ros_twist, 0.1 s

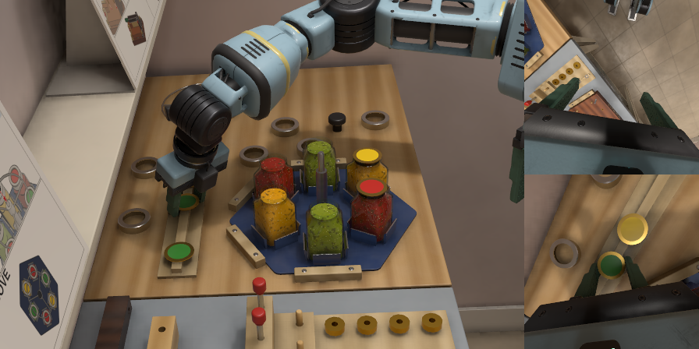R 545 -626 24, 0 -34 -94, -100 0 0, 46. L 431 -32 252, 0 0 -100, 0 100 0, 110. Base. Camera 1119 285 805, -52 -64 -57, -74 66 -6

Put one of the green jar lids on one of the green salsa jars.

right_twist: {linear: {x: -0.016, y: 0.021, z: 0.056}, angular: {x: 0.00, y: 0.00, z: 0.00}}
right_gripper: {position: 0.042}
left_twist: {linear: {x: 0.000, y: 0.000, z: 0.000}, angular: {x: 0.00, y: 0.00, z: 0.00}}
left_gripper: {position: 0.110}
cmd_vel: {linear: {x: 0.000, y: 0.000}, angular: {z: 0.00}}
